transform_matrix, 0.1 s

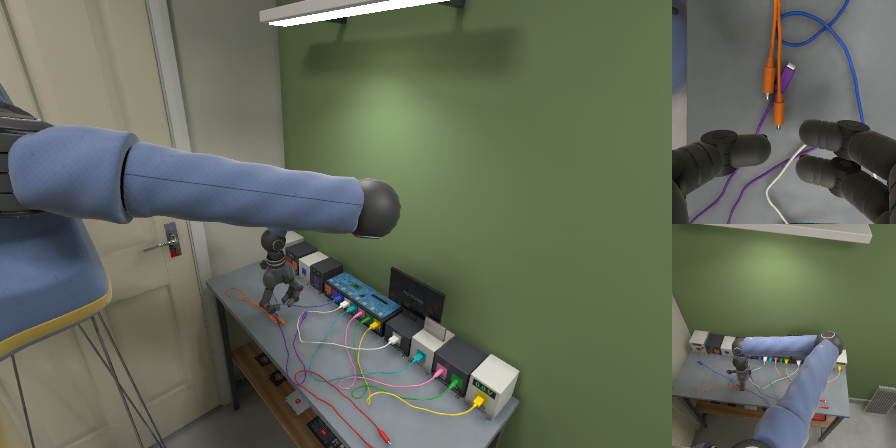R 624 -135 77, 7 0 -100, 100 -5 7, 19, tips 0 -21 159, 15 20 160, -15 20 160. Base. Camera 37 -882 814, 69 60 -41, 66 -75 1
matrix: 0.050 0.996 0.068 0.624 0.999 -0.050 -0.002 -0.135 0.001 0.068 -0.998 0.077; gripper: 0.019; thumb: 0.000 -0.021 0.159; index: 0.015 0.020 0.160; middle: -0.015 0.020 0.160
base: 0.000 0.000 0.000

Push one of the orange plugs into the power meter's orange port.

matrix: 0.023 0.992 0.122 0.627 1.000 -0.023 -0.003 -0.129 0.000 0.123 -0.992 0.040; thumb: 0.000 -0.022 0.159
